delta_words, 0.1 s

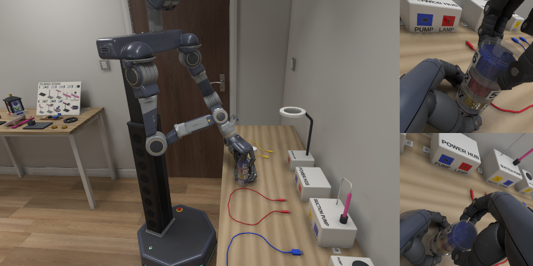R 168 613 980, 0 100 1, 82 0 -58, 43, tips 14 16 124, 24 74 125, 6 74 125, -10 42 56, -22 42 51. L 169 709 983, -32 58 -75, -92 0 39, 43, tips 15 -17 124, 24 -74 125, 7 -75 125, -10 -43 56, -22 -42 51. Base. Camera 729, -2 42 91, 100 5 0

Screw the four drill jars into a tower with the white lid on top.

R right 1 near 2 tipnear 1 cw 25 close 15t502520496i499491498m500490497r500500500l501499501 L down 2 ccw 4 close 15t501469491i498517496m499516495r500500500l501500500 B500500500
